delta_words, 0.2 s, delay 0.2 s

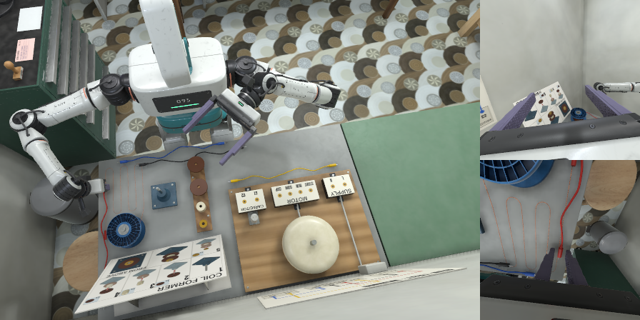R -545 1113 318, -5 96 29, -98 0 -18, 28. L -91 723 332, -66 9 -75, -75 -8 65, 128. Base. Camera 1135, 1 93 37, 100 -1 0

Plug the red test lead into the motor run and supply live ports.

R down 11 tipaway 0 L right 0
